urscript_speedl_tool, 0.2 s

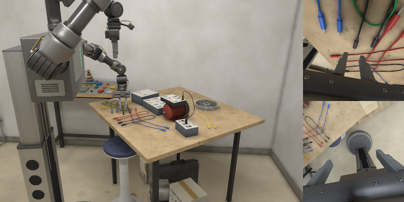R -181 185 1225, 0 100 0, 10 0 -99, 110. L -214 650 1689, 6 90 -43, 99 0 12, 29. Base. Camera 709, 0 34 94, 100 0 0

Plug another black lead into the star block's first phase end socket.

speedl(in_tool([0.000, 0.000, 0.000, 0.00, 0.00, 0.00]), a=5) # right
rq_move(0) # right
speedl(in_tool([0.069, 0.005, 0.073, -0.01, -0.54, -0.04]), a=5) # left
rq_move(188) # left
set_base([0.000, 0.000, 0.00])
